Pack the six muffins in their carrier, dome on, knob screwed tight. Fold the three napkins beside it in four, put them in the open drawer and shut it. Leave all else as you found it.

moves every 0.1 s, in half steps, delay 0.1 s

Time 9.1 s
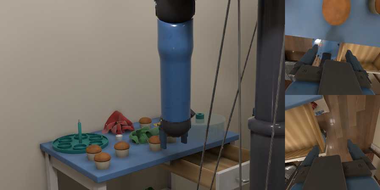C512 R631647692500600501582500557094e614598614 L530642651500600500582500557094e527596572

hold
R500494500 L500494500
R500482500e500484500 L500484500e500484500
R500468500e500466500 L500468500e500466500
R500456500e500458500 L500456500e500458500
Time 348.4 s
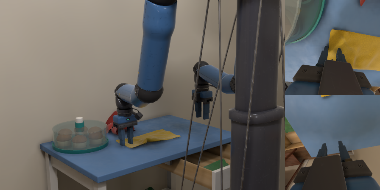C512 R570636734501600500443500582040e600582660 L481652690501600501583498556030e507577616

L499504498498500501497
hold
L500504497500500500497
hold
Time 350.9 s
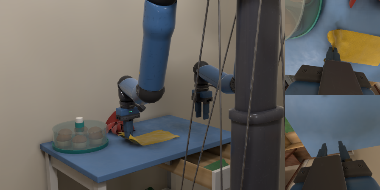C512 R570636734501600500443500582040e600582660 L485641693500600501582500557004e508577616

L527456519
L530460522
L533462522
L535464525
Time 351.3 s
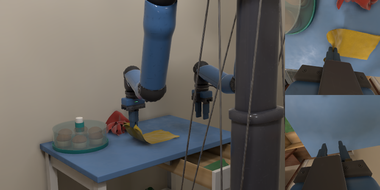C512 R570636734501600500443500582040e600582660 L491633697499600501582500557004e509577618

L538470528
L541478528501500502500
L543484529
L545490530
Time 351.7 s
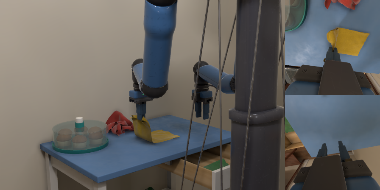C512 R570636734501600500443500582040e600582660 L500627704499600502582500557004e512574624

L543496531
L543502531
L543510531
L543516529
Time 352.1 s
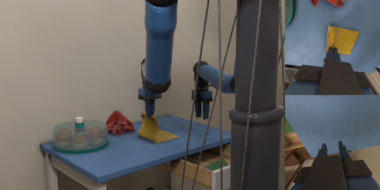C512 R570636734501600500443500582040e600582660 L510628711499600501582500557004e515571630

L539524527503500500500
L535532525
L530540522
L526542517
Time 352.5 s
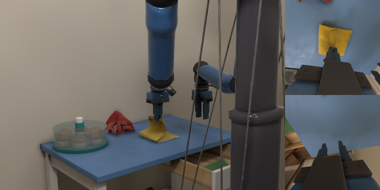C512 R570636734501600500443500582040e600582660 L518635716498600502582500557004e518567636

L522540516
L520536514501500502500
L516528510
L511520506
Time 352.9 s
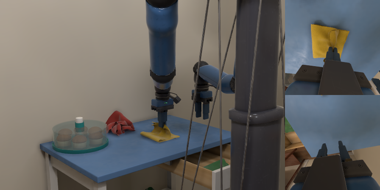C512 R570636734501600500443500582040e600582660 L523643719497600502582501557004e521563641

hold
hold
L500500500
hold
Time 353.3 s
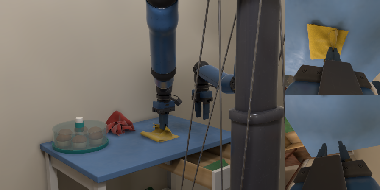C512 R570636734501600500443500582040e600582660 L523644720498600503582500557004e521562642

hold
L503510500
L506520500
L506518500
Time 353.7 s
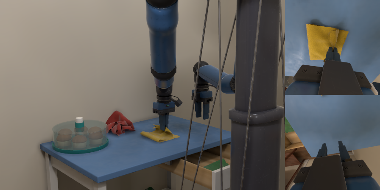C512 R570636734501600500443500582040e600582660 L524646720498600503582501557004e521562643

L504512502
L502508499
L502502499
hold
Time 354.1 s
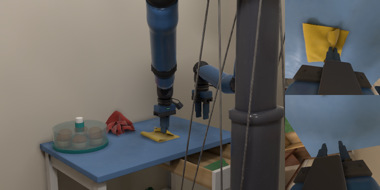C512 R570636734501600500443500582040e600582660 L524649720498600503582500557004e522560644

hold
L500500500500500500514
hold
hold
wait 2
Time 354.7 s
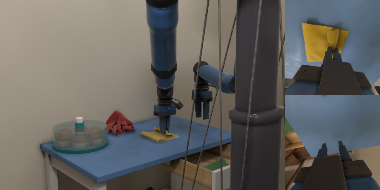C512 R570636734501600500443500582040e600582660 L524649720498600503582500557018e522560645

hold
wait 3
L508500503502502499500
L516500510503502497500
L523498514506500498500
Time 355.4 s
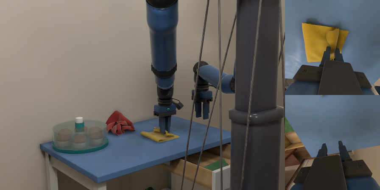C512 R570636734501600500443500582040e600582660 L526649721498600503583499556018e522559645

L529498518507500496500
L531498518507500496500
L530494516507500496500
L521482509
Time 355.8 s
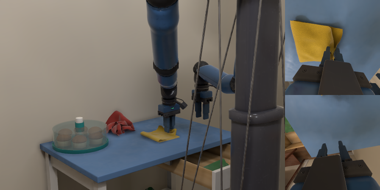C512 R570636734501600500443500582040e600582660 L532648725501600508583495556018e524558647

L511470504
L506470500
L504472499
L503478500
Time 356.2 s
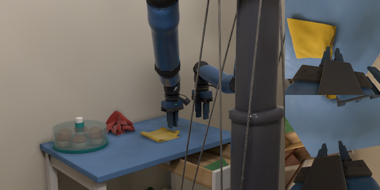C512 R570636734501600500443500582040e600582660 L534642726502600510583493556018e525561644

L502486499
L502492499
hold
hold
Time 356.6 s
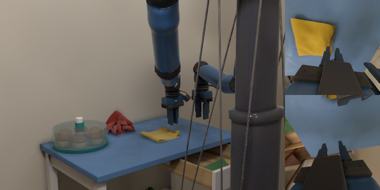C512 R570636734501600500443500582040e600582660 L535640725502600510583493556018e525561643

L479492491501500502532
L456486480502500506500
L437482470504500507500
R497498497 L424476465502498509500
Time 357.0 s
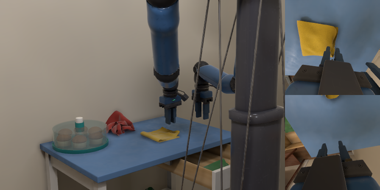C512 R570636734500600500443500582040e600582660 L530638723500599511583494556023e523565639

R483500486 L420476463504498510500
R463502476 L419476465504500510500
R446504465 L417476469506500510500
R433504457 L414478474509502511500
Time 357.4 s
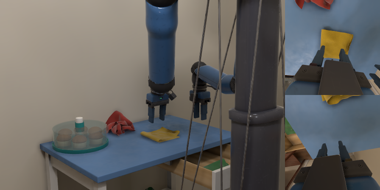C512 R564636730501600500443500582040e599582659 L510632715492599514583499556050e516574625

R429506455501500502500 L413480480511504509500
R428508454 L413480486514506509500
R430508453501500502500 L413480488515506511500
R431508454503500503500 L413480488515506511500
